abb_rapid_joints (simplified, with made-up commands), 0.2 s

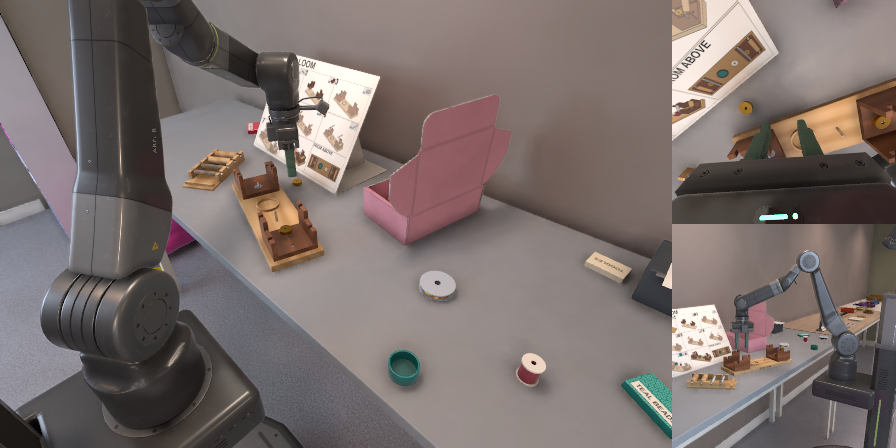R joints -33 36 81 0 64 68, 526 222 96, 0 0 -100, -58 -82 0, 38. Torso joints 387. Base. Camera 54 -440 514, 55 59 -59, 72 -70 -3
MoveAbsJ [-32.7,35.9,80.6,-0.1,63.6,68.0], v10, fine, tool0;
g_MoveTo 37.6;
Set_torso [387.2];
Set_base [0.0,0.0,0.0];

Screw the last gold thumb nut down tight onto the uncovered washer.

MoveAbsJ [-33.8,41.3,73.8,-0.2,65.0,48.6], v300, fine, tool0;
